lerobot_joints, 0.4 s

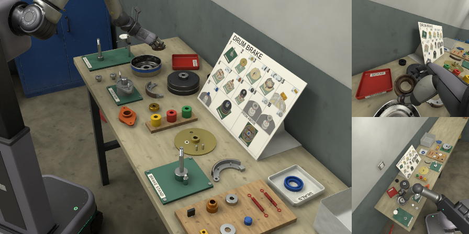R joints 138 18 -13 114 65 42 25, 481 -409 140, 59 -18 -79, -30 -95 0, 33, tips 8 8 104, 16 71 106, 5 38 53, -9 36 46. Torso joints 834. Base. Camera -916 -1133 898, 74 34 -59, 42 -91 0
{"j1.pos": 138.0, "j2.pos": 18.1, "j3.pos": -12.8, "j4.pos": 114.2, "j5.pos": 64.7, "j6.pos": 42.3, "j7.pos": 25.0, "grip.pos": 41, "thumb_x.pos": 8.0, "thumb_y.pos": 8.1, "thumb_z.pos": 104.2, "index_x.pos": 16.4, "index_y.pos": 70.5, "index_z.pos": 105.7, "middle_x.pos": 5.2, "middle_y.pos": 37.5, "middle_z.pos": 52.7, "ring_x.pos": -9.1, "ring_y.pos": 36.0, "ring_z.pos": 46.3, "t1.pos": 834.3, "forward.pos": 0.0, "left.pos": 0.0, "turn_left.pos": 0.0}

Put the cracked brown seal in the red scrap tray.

{"j1.pos": 128.1, "j2.pos": 24.9, "j3.pos": -14.5, "j4.pos": 88.9, "j5.pos": 56.4, "j6.pos": 24.7, "j7.pos": 11.5, "grip.pos": 23, "thumb_x.pos": 14.7, "thumb_y.pos": 39.1, "thumb_z.pos": 97.2, "index_x.pos": 16.2, "index_y.pos": 39.0, "index_z.pos": 97.5, "middle_x.pos": 5.2, "middle_y.pos": 37.5, "middle_z.pos": 52.7, "ring_x.pos": -9.1, "ring_y.pos": 36.0, "ring_z.pos": 46.3, "t1.pos": 834.2, "forward.pos": 0.0, "left.pos": -0.1, "turn_left.pos": 0.0}
